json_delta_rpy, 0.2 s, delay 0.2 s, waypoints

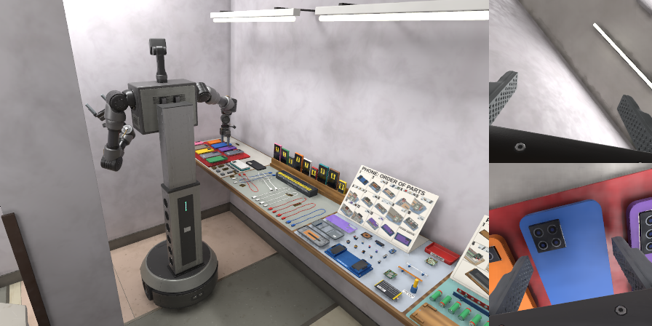R 412 -659 887, 0 0 -100, -100 3 0, 87. L 319 329 1370, 6 55 83, -52 -69 50, 110. Base. Camera -1728 682 1790, 74 -54 -40, -58 -81 2

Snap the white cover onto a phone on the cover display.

{"right": {"position": {"x": -63.1, "y": 20.2, "z": 34.2}, "rotation": {"roll": -0.2, "pitch": 0.1, "yaw": 15.9}, "grip": 0.83}, "left": {"position": {"x": -0.4, "y": 0.4, "z": 0.0}, "rotation": {"roll": 0.1, "pitch": -0.1, "yaw": -0.2}}, "base": {"forward": 0.7, "left": 0.0, "turn_left": 0.0}}
